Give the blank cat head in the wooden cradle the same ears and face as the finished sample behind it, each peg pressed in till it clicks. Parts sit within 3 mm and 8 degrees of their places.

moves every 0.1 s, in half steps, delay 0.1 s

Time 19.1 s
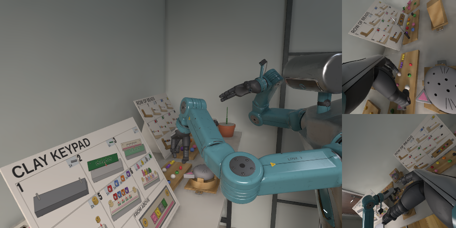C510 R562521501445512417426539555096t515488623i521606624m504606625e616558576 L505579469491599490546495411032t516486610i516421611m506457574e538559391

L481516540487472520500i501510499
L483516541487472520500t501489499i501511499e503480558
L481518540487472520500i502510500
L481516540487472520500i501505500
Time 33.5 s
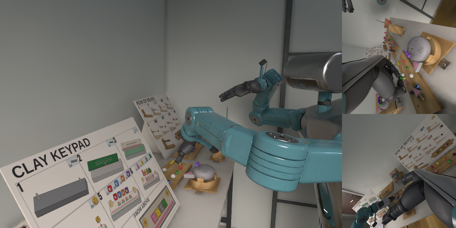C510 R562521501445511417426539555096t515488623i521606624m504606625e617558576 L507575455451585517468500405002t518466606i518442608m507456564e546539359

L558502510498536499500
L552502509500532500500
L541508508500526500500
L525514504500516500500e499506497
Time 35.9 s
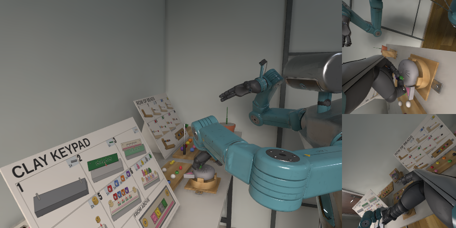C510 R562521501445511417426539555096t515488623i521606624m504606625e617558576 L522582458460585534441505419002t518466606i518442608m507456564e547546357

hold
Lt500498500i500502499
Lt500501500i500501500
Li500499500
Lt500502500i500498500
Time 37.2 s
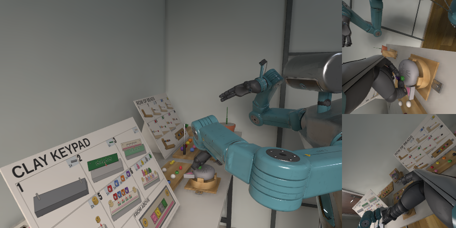C510 R562521501445511417426539555096t515488623i521606624m504606625e617558576 L522581458460585534441505419007t517469606i518438608m507456572e547546357

L495478502500494500500m500500502
L486484506500484500500
L474494511500476500500
L463504514497468501500
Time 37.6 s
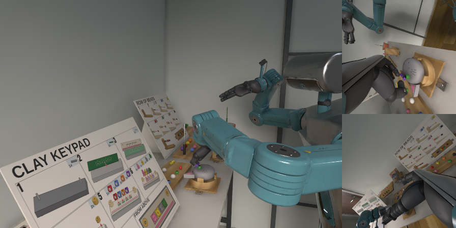C510 R562521501445511417426539555096t515488623i521606624m504606625e617558576 L519578459457585530449505414007t517469606i518438608m507456574e546543358

L458510516497462501500e492474523
L457512518499460502500
L458512516499460502500
L458514516500462500500
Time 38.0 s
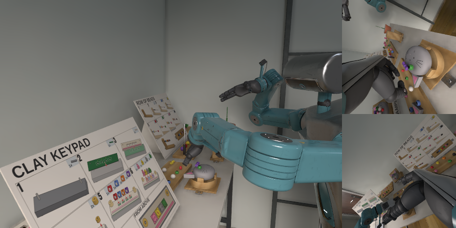C510 R562521501445512417426539555096t515488623i521606624m504606625e617558576 L509580462450586515476503403007t517469606i518438608m507456574e544539363

L458514516498462499500
L455512517498460499500
L455512517499460502500
L455512517499462502500
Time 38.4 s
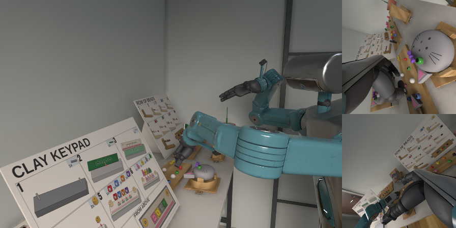C510 R562521501445512417426539555096t515488623i521606624m504606625e617558576 L500583465449586500504502400007t517469606i518438608m507456574e542537371

L457512518498462499500
L457514518498460499500e491494556
L458514516499460502500
L459514514499462502500
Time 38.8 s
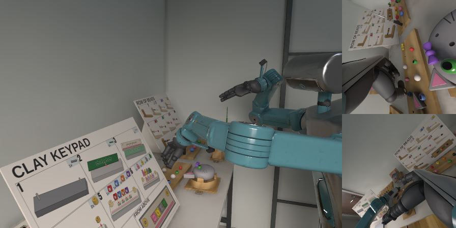C510 R562521501445512417426539555096t515488623i521606624m504606625e617558576 L490586468451586484532501405007t517469606i518438608m507456574e540537383

L468520510499472502500
L483524507499486502500
L495520502
L499510502
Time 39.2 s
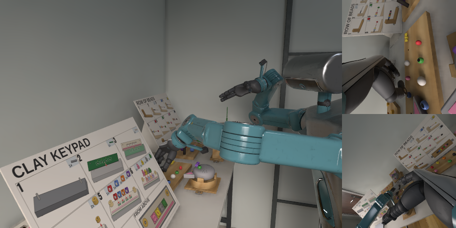C510 R562521501445512417426539555096t515488623i521606624m504606625e617558576 L486590469453585477545500410007t517469606i518438608m507456574e539539389

L500504500
hold
hold
hold
L502510501
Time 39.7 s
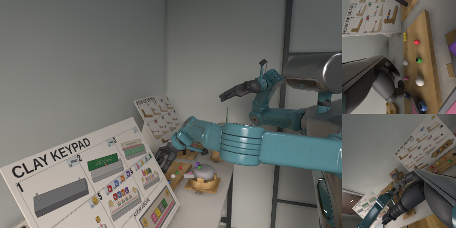C510 R562521501445511417426539555096t515488623i521606624m504606625e617558576 L486590469453585477544501410007t517469606i518438608m507456574e539540389

L504520502499500497500
L504524502
L500518500
L500510500
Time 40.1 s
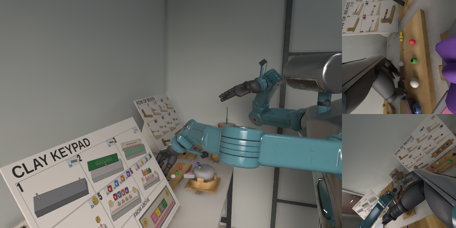C510 R562521501445512417426539555096t515488623i521606624m504606625e617558576 L486595469454586477544500410007t517469606i518438608m507456574e538542389

hold
L500502500
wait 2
Lt500495500i500505500
hold
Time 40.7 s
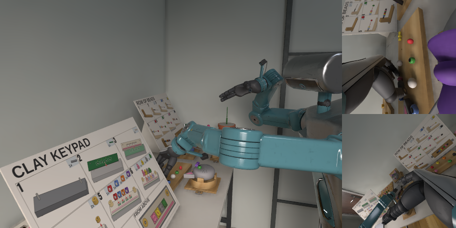C510 R562521501445511417426539555096t515488623i521606624m504606625e617558576 L486595469454586477544500410007t517469606i518438608m507456574e538542389

Li500505500
Li500505500
Lt500501499i500501499
Lt501499498i501503498m500500497
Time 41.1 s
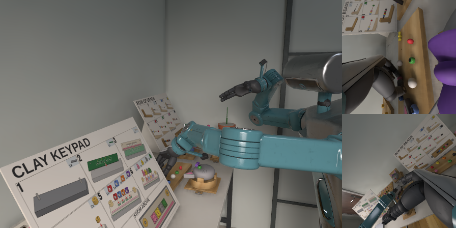C510 R562521501445511417426539555096t515488623i521606624m504606625e617558576 L486595469454586477544500410001t517465607i518443608m507456574e538542389

L500494500
L500484500t501497499i501503499m500500497
L503476499t500497499i500503499m500500497
L503474499500502500500m500500497
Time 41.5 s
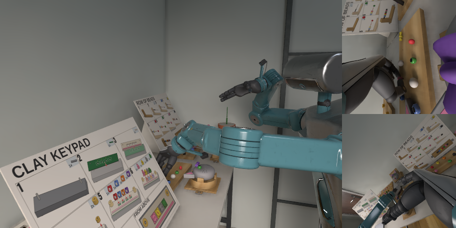C510 R562521501445511417426539555096t515488623i521606624m504606625e617558576 L486593469454586477544500410001t518465606i519444607m507456571e539541389

L510470498500506500500t500497499i500503499m500500497
L523468494500510500500m500500497e504476480
L537460490500514500500m500500497e507470470
L547452489500518500500
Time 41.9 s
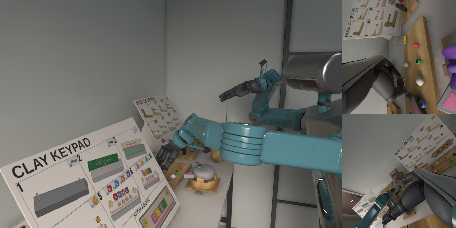C510 R562521501445511417426539555096t515488623i521606624m504606625e617558576 L489588469453586479541500409000t518465606i519444608m507456567e539538387

L562450485500522500500
L577454482501526498500
L586464478501528498500
L589478477498528499500e516482452
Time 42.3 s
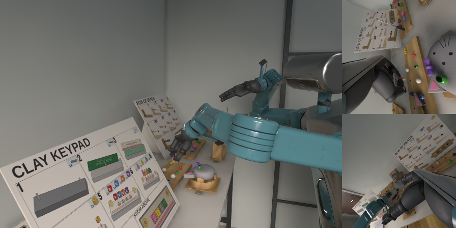C510 R562521501445511417426539554096t515488623i521606624m504606625e617558576 L502578466450586487526500403000t518465606i519444608m507456565e541533377

L583492480498524499500e514488460
L572498484498520499500e512494465
L557504487501516498500e509500475
L539508491501512498500
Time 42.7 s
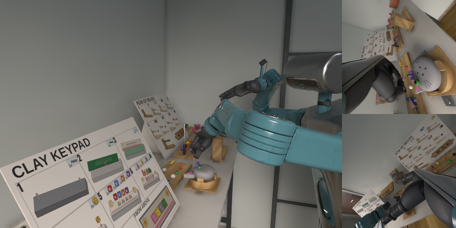C510 R562521501445511417426539554096t515488623i521606624m504606625e617558576 L519574462448585496508500400000t518465606i519444608m507456565e545530368

L523514494
L510518498
L503516499
L500510500
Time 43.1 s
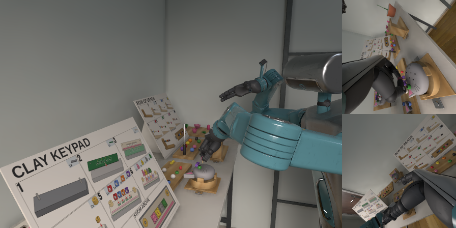C510 R562521501445511417426539555096t515488623i521606624m504606625e616558576 L525577461449586499503500400000t518465606i519444608m507456565e545532365

hold
hold
hold
hold
L500502500515502501500
